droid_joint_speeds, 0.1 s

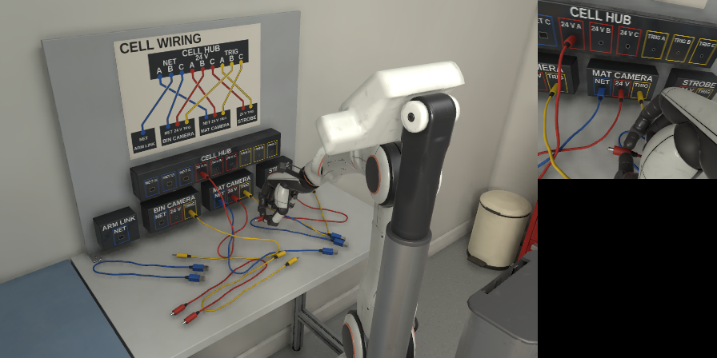R joints 29 -4 124 39 42 -47, 566 -111 40, 13 41 -90, 95 -32 -1, 0, tips 25 51 155, 26 79 156, 9 62 91, -14 59 81, -31 59 73. Torso joints 339. Base. Camera -317 573 772, 69 -55 -47, -62 -79 1

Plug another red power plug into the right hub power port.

[0.00, 0.00, 0.00, 0.00, 0.00, 0.00, 1.00, 0.000, 0.000, 0.000, 0.000, 0.014, 0.005, 0.000, 0.000, 0.000, 0.000, 0.000, 0.000, 0.000, 0.000, 0.000, 0.000, 0.000, 0.000, 0.00]
